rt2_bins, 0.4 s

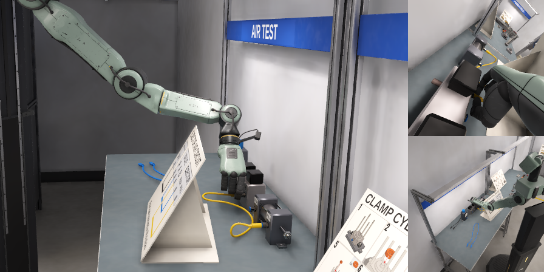R 725 124 43, -6 7 -100, 42 -90 -9, 0, tips 21 46 128, 25 69 131, 8 55 75, -14 52 67. Base. Camera 1203 -1322 565, -37 91 -21, 92 38 3

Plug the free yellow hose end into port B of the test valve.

0 127 127 134 128 128 128 255 123 112 138 126 145 140 128 128 128 128 128 128 128 128 128
